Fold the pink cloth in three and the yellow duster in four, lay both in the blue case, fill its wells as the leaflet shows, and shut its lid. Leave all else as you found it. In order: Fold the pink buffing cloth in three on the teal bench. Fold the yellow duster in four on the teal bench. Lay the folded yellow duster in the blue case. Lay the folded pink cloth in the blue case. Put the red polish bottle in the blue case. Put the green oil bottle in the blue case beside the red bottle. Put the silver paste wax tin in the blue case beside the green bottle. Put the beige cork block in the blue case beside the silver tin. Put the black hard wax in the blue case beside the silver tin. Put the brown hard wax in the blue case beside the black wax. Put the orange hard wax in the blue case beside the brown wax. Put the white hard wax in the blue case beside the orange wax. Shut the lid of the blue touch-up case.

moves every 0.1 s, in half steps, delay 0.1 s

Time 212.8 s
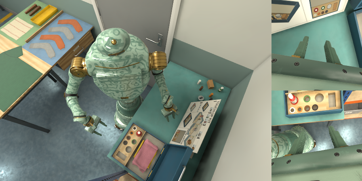C563 R425772302547585477456500410060e359757367 L552798329522589461413501451042e527764419

L570498544498466500500
L566498546500466500500e497494513
L565498549502466498500e497494513
L563498551500466498500
L561496552500466498500
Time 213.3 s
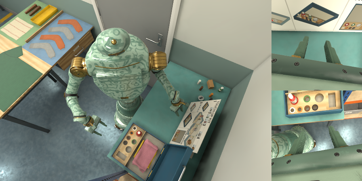C563 R425772302547585477456500410060e359757367 L571798341534589469433500426042e525763424

L554496549500468498500
L534496531500480500500
L511498512
hold
hold
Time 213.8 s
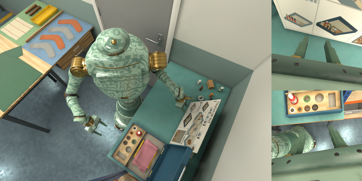C563 R425772302547585477456500410060e360757367 L580797350539589476448500415042e524762425

hold
hold
L524498525500486498500
L549496550500470498500
L555496559500466500500
L555496559500466500500
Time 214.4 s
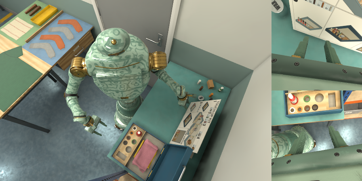C563 R425772302547585477456500410060e360757367 L587797357543588481460500408042e523762425

L557496559500466498500e508500500
L559494560500466498500
L565494561500466500500
L571496560500466500500
L580496555500468498500
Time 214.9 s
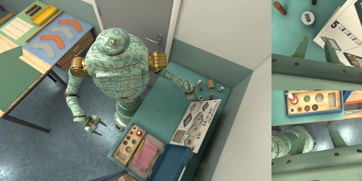C563 R425772302547585477456500410060e359757367 L603796373547588496491500400042e526762424

L588494552502472498500e553498488
L592496544502478498500e565494489
L595496538500482498500e569490486
L596496535500484500500e570486484
L595496531502484500500e572482483
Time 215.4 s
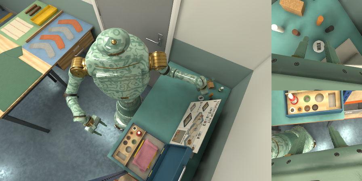C563 R425772302547585477456500410060e359757367 L628795386547588506514500401042e540761421

L595496531502484498500
L596496533502486498500
L595496531500486498500
L595496531500484498500
L591498530502486498500
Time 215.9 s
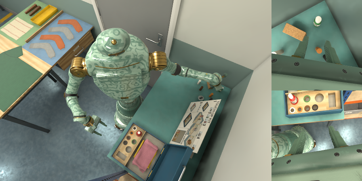C563 R425772302547585477456500410060e359757367 L654795395546588513529499404042e560755415

L582502526502488498500
L560518519502492500500
L538532514502496500500
L518536506500498498500
L505532503
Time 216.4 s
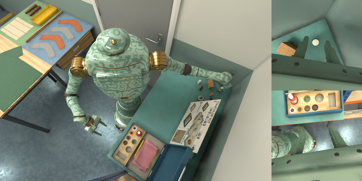C563 R425772302547585477456500410060e359757367 L670800400544588518537500407042e576745408

L500518500
hold
L500500500
hold
L500502500
L500514500
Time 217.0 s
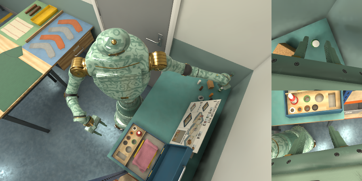C563 R425772302547585477456500410060e359757367 L671803400545588518537499407042e577744407

L498524498
L498528498
L498526500
L498522500
L498516500
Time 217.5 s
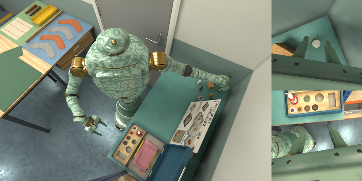C563 R425772302547585477456500410060e359757367 L670809400545588518537500407042e577745405

L500508500
hold
hold
hold
L500500500500500500497
hold
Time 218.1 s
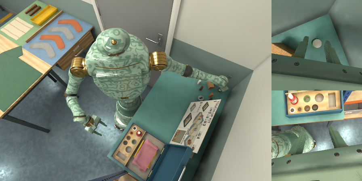C563 R425772302547585477456500410060e359757367 L670812400545588518537499407042e577744405

L500498500500500500497
hold
L498500500500500500497
hold
L500500500500500500497
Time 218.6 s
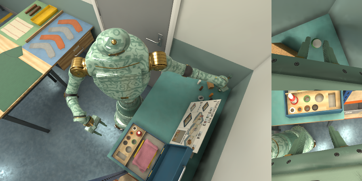C563 R425772302547585477456500410060e359757367 L670812400545588518537499407033e577744405

hold
L500498500500500500497
hold
L500500500500500500497
L500500500
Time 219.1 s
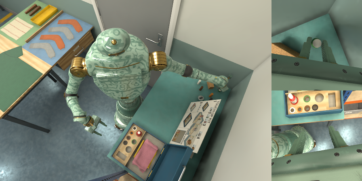C563 R425772302547585477456500410060e359757367 L670812400545588518537499407027e577744405

L500498500500500500497
hold
L498500502500500500497
hold
L500500500500500500497
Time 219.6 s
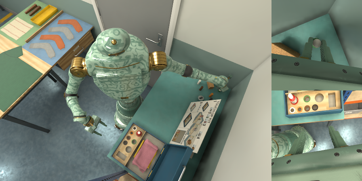C563 R425772302547585477456500410060e359757367 L670812400545588518537499407020e577744405

hold
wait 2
L500482500
L500464500
L498448500
L496436501e495498522
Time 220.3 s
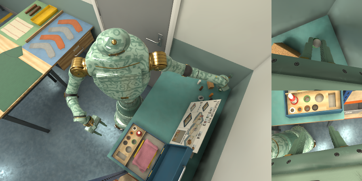C563 R425772302547585477456500410060e359757367 L670808400545588518537499407020e577745406

L491422496500502500500e491500525
L478418493500504500500
L445448482500508500500
L418480472502512500500
L405498469502516500500
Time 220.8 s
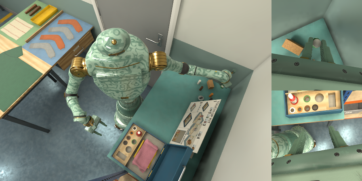C563 R425772302547585477456500410060e359757367 L664790398546587516534499406020e571748412

L402506467500516502500e425540523
L400508466498516502500
L402508465500516502500
L400508466500516502500
L402508465498516502500
